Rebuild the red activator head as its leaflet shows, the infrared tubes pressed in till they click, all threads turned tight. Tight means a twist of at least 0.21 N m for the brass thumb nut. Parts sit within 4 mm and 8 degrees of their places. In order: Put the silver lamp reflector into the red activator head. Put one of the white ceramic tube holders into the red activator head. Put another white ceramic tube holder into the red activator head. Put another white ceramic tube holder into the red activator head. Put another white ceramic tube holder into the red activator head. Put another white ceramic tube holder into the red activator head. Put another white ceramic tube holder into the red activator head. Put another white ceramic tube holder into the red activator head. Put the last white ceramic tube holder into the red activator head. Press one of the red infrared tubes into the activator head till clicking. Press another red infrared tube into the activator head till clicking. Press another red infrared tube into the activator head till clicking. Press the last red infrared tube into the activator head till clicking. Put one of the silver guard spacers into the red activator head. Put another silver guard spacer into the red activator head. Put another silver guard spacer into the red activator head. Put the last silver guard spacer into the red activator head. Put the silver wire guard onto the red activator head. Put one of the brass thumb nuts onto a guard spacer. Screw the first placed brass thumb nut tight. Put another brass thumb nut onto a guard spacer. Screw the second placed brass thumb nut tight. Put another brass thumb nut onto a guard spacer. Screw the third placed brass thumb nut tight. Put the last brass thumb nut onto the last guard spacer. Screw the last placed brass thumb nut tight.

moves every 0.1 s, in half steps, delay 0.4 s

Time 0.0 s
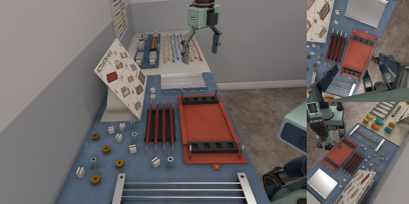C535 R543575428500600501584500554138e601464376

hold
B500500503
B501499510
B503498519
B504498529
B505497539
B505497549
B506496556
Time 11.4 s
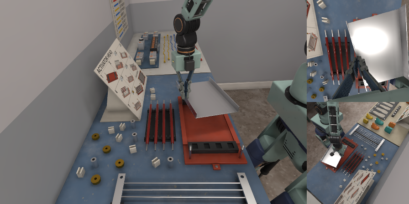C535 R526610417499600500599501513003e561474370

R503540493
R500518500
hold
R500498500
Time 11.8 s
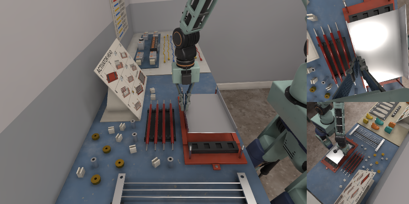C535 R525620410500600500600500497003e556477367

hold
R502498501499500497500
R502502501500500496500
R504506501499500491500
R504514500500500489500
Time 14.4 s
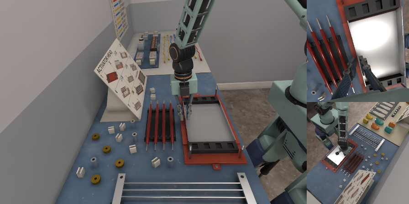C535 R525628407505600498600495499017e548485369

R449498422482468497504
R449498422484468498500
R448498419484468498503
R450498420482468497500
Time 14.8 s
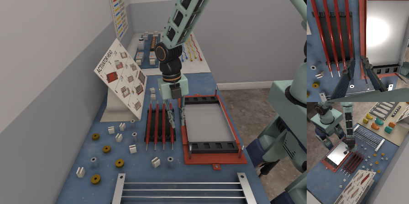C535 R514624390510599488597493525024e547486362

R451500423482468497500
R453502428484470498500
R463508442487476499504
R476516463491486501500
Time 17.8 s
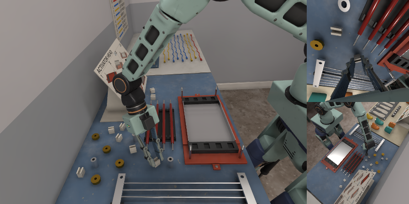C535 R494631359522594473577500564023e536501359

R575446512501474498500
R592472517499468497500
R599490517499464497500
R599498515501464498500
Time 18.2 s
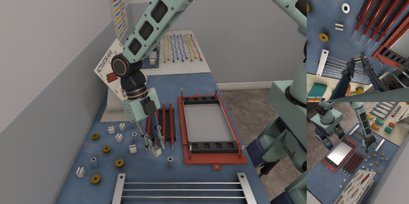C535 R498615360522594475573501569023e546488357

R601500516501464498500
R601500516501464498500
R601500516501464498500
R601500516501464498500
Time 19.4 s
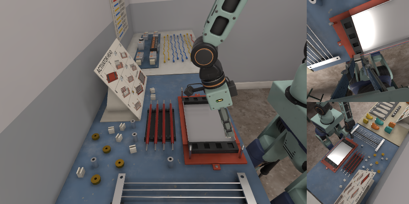C535 R559616370534594498507500600023e567471359

hold
hold
R498510499
R496522499
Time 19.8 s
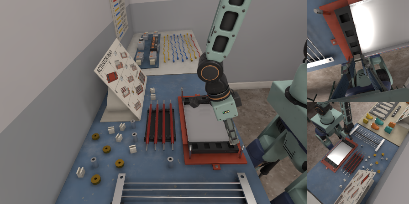C535 R561623370534594499504500600023e562474359

R497528501
R497526501500498500500
R500516500
hold
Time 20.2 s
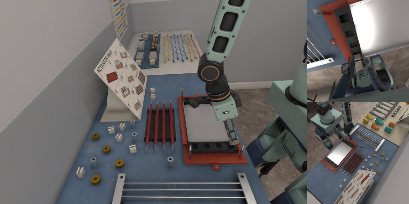C535 R561624370534594499504500600023e561475359

hold
R500502500500500500510
hold
hold
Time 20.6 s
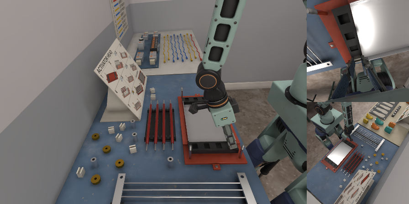C535 R561629370535594499503500600023e556478359

R500500500
R500492500
R500476500
R489458500500506500500
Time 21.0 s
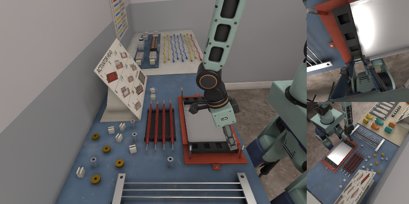C535 R561629370535594499503500600034e555479359

R470444501499512502500
R447450503501520503500e532478495
R430472503503530503500
R416490501504536501500
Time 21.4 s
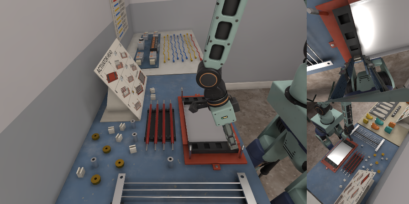C535 R560627370535594499503500600034e558477359

R410498505503536503500
R412502504503536503500
R415502503504536506500
R412500504504536506500
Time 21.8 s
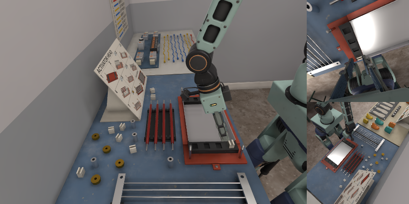C535 R548617371531595494522499598034e562473359

R414500505502536505500
R412500504502536505500
R414500505504536506500
R414500505504536506500
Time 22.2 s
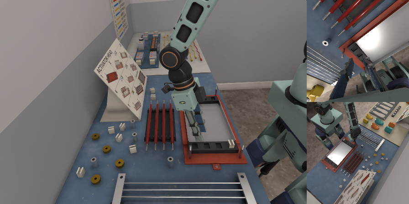C535 R528617372527596489548497588034e555479359

R414500505504536506500
R412500504504536506500
R412500504504536506500
R412502504502536505500
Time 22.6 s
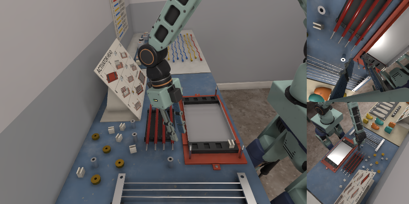C535 R510617373520597485570497571034e549485359

R414504505502534505500
R419514504504532506500
R428532504504530506500
R447544503502522505500e472546495
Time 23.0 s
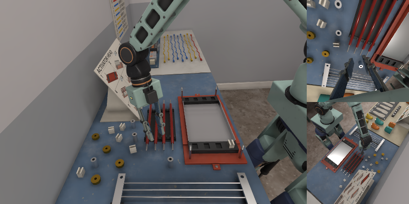C535 R490617374513598483587497549034e542492359

R473542502500512504500e480534496
R494530500
R500514500
hold
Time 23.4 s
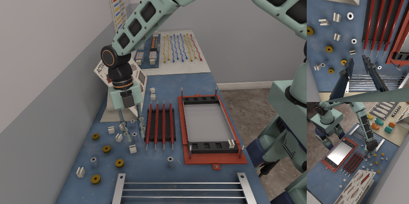C535 R475620375507598483595499530034e536500359

hold
R504514501
R503528503
R503536503
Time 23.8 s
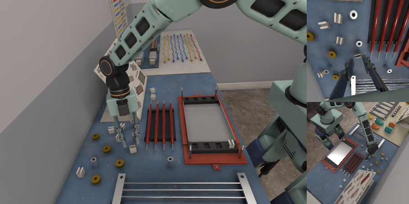C535 R472627375504598483597500525034e533505358

R499532502
R500520500
hold
hold
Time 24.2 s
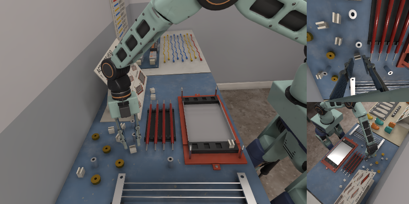C535 R472631375504598483597500525034e532508359

R500500500500500500480
hold
hold
hold
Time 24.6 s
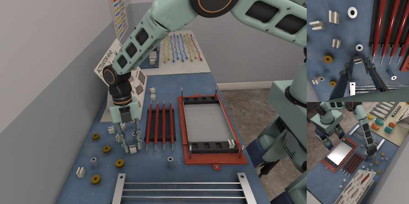C535 R472634376504598483597500525034e531509359

hold
hold
hold
hold
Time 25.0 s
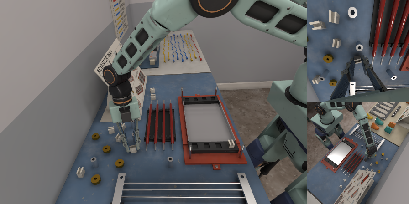C535 R472634376504598483597500525024e531509360

R500482500
R504464500500498500500
R522446498500488500500
R545442496501478498500
R566458496501472498500
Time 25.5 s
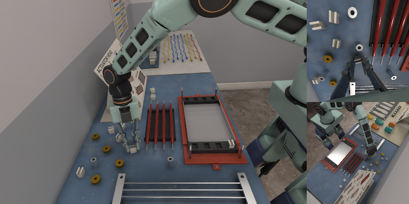C535 R472633376504598483597500525023e532508359

R577482496501466498500
R579496495501462498500
R581500496501460498500
R583500496501460498500
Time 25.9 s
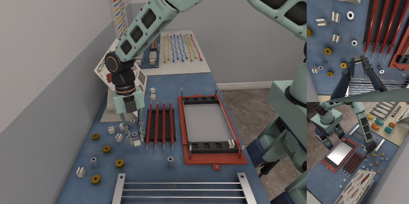C535 R481622375506599484592501538023e538497358

R581500496499462497500
R579500495499464497500
R581500496501462498500
R581498496501462498500
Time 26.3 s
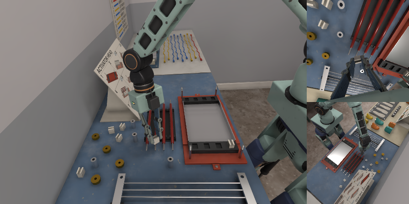C535 R499622374510599487577500564023e546488358

R581498495501462498500
R581500496498462499500e534474496
R581500496498464499500e532476495
R579500495501464498500e532476500
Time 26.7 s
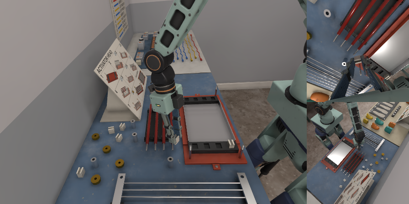C535 R516621373514599491556500583023e553480359

R579500495501462498500
R577500496501464498500
R571502496501468498500
R553508497501476498500
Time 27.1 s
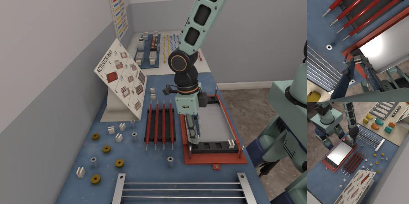C535 R534622372516599495530500595023e561475359

R530512499501486498500
R513508499499494497500
hold
R500500500500500500500
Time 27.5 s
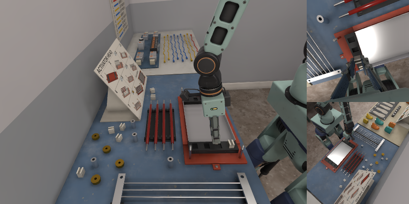C535 R548622371517599499508500600023e566471360

hold
R500502500
R499512502
R497524501
R497528501
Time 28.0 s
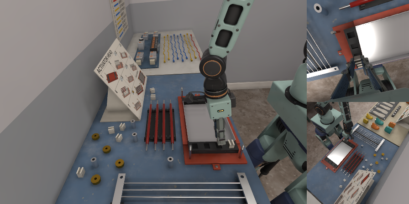C535 R551623370517598499504500600023e565472360

R498526499500498500500
R500516500
hold
hold
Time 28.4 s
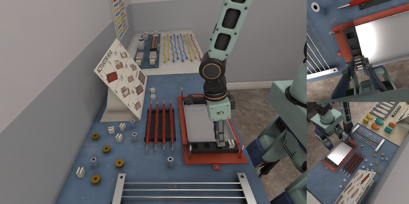C535 R550627371518598500504500600023e561475360

R502504501500500500510
hold
hold
hold
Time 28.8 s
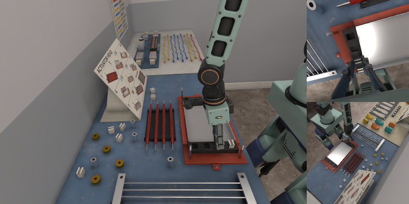C535 R550629371518598500503500600023e559476360

R500498500
R500484500
R496468500
R470460505499488502500
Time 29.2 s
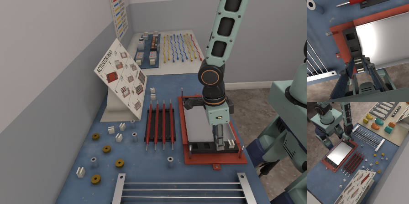C535 R550630371517598500503500600033e559476361

R437464512497476503500
R414478518497468503500
R406494521497464503500
R404500520496462505500
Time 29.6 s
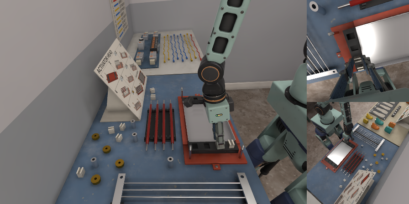C535 R550626371517598500503500600034e562474360

R402500519498460506497
R400500519497460507500
R400502519497462507500
R401502521496462505500e464530516
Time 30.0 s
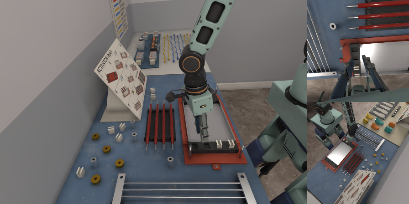C535 R531621375515599501477502597034e560475363

R404500520496464505500
R403500518497464507500
R402500519497462507500
R402500519495462507500
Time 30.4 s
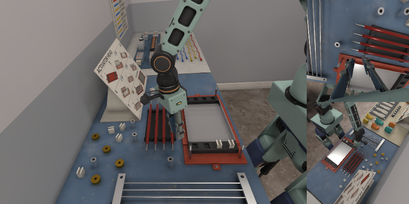C535 R509621379511599503450503586031e551482366

R402502519495462507500
R402502519497462507500
R405502518497462507497
R407508517497464507500
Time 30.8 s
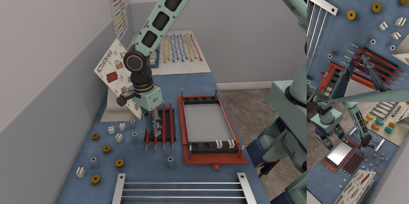C535 R487621384507600502427503568031e543491372

R415518518497468507500
R444528510498480506500
R473532504499490504500
R491522501
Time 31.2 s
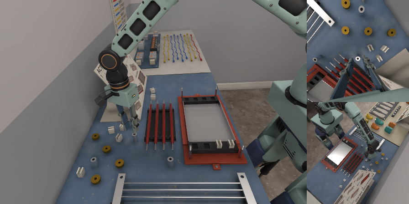C535 R469621387503600501412502547029e537500377

R497508501
hold
hold
hold
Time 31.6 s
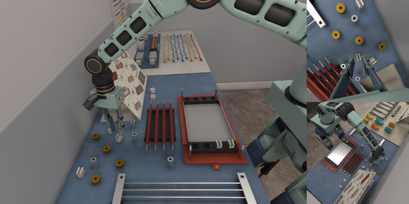C535 R456627390500600499405501532028e531513381

R501514503500498500500
R503528503
R501534503501498498500
R500532500
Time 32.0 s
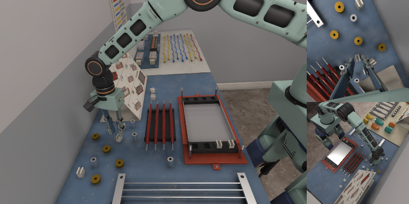C535 R456627390500600499405500532028e531512381

R500520500
R500506500
hold
R500500500500500500481
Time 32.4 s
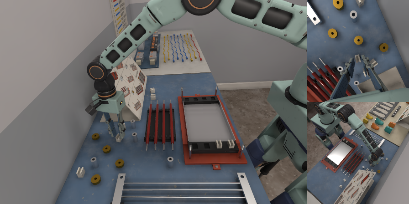C535 R456633391501600500405501530028e529517381

R500500500
hold
hold
hold
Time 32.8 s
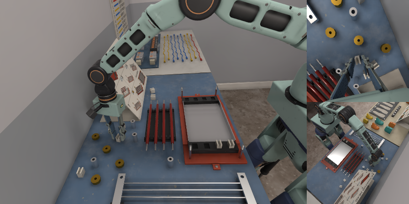C535 R456634391500600500405501530028e529517381

hold
hold
hold
R500484500
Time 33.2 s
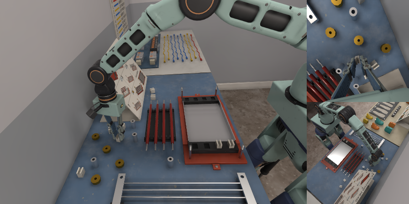C535 R456635391501600500405501530016e529517381

R504466500
R524450494500498500500
R546444488500496500500
R572456481500492500500
R591478476500490500500
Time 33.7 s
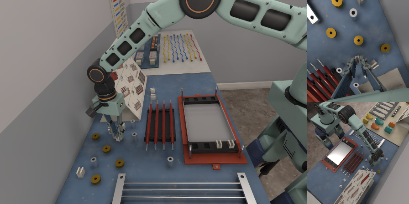C535 R456631391500600500405500530016e530514381

R601492473501490498500e547430484
R601498473499490497500e543440483
R603500474499488497500e541448488
R602500476501488498500
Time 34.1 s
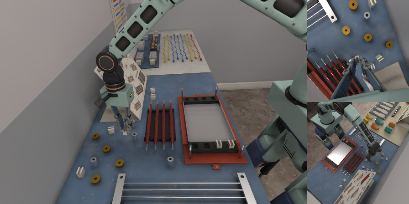C535 R468623388499600500403499526016e537501380

R600500475501490498500
R601500473499490497500
R601500473499490497500
R600500475499490497500
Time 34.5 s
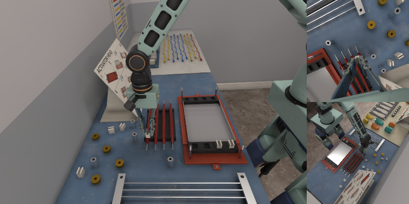C535 R493622381499600500401499517016e550484377

R593500477501490498500
R585504480501490498500
R562508484499492497500
R536512491499496497500
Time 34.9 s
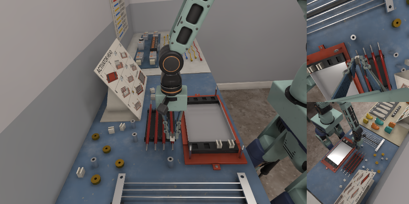C535 R513622376499600500401499510016e557477375

R517508496
hold
hold
hold
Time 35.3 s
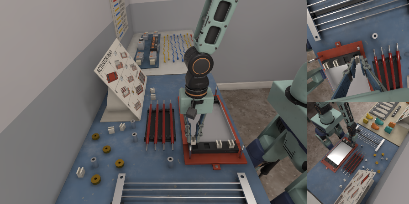C535 R529623371500600500400500504016e563473373

R499512502
R499524502
R497530501502498501500
R500526500
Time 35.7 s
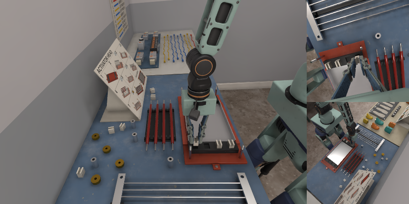C535 R530624371500600500400500504016e563473372

R500514500
hold
hold
R500502500500500500510
